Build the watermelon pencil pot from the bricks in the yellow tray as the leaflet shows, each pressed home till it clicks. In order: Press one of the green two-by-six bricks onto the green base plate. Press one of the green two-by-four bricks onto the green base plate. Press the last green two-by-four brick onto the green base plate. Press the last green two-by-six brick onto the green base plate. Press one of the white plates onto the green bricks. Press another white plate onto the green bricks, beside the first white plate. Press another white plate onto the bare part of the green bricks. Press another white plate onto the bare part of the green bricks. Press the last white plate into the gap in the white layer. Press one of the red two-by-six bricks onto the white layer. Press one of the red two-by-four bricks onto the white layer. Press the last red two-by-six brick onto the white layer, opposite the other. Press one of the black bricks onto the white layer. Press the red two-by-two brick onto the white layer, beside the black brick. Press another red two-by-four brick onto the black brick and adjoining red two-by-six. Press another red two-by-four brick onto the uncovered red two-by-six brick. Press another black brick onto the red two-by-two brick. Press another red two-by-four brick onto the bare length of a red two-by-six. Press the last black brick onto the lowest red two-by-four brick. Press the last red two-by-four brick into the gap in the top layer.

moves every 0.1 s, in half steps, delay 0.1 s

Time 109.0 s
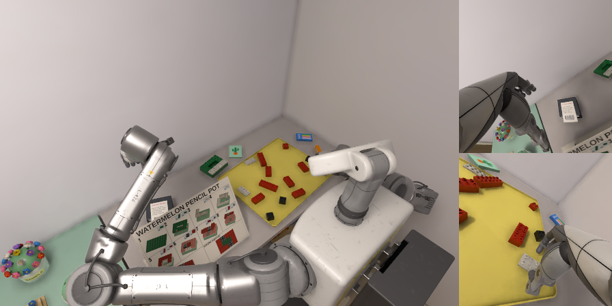C543 R618773508500600500471500596026t515522622i517580624m507547580r489544571e687723419 L427669408500600500563500422104t509510633i525388635m506387635r489387631e425662313

R501510498t501504500i501495500
Rt500504500i500495500
Rt501504500i500495500
Rt500504500i500495500
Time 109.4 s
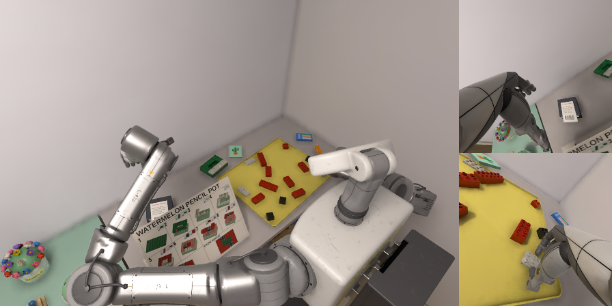C543 R618776508500600500471500596017t516527622i518573624m507547580r489544571e686724419 L427669408500600500563500422104t509510633i525388635m506387635r489387631e425662313

Rt501504500i501495500
R501496498t500502499i500498499
R501488498t500505499i500496498m500500498r500500498
R501478498m500500496r500500497
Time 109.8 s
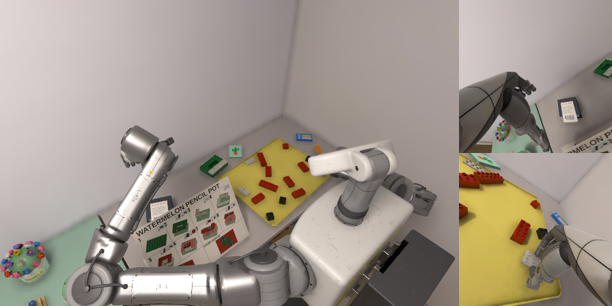C543 R618775508500600500471500596013t516529622i518570624m507547580r489544571e686724419 L427669408500600500563500422104t509510633i525388635m506387635r489387631e425662313

R501456498t500506499i501494498r500500497
R501438498t500507498i501493498m500500497r500500497e517466520
R501430498t500508498m500500497r500500497e518460522
R501434498t501509498i502491497m500500497r500500497e515466521
